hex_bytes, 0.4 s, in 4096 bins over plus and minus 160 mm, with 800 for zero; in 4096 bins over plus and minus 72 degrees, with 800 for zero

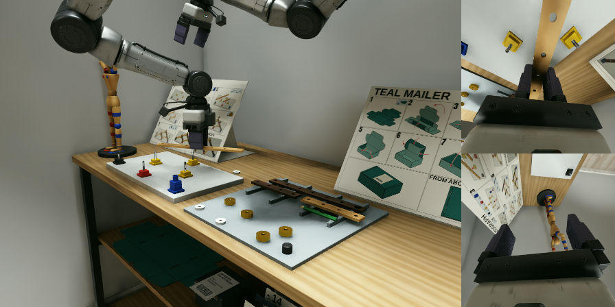R -128 -60 1193, -35 93 14, -50 -6 -86, 94. L -94 237 1018, 0 100 0, 32 0 95, 23. Camera 336, 0 25 97, 100 1 0

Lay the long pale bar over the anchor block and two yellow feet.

800800800800800800000D648FE7FF8068086FCFFF
